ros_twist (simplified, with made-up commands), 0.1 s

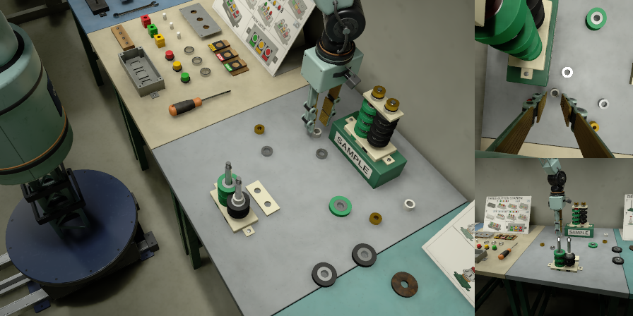R 749 -421 54, -1 0 -100, -100 0 1, 40. Camera 159 -1014 970, 29 52 -81, 87 -49 0

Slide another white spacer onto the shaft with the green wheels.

twist: {linear: {x: -0.001, y: 0.000, z: 0.000}, angular: {x: 0.00, y: 0.00, z: 0.00}}
gripper: {position: 0.040}
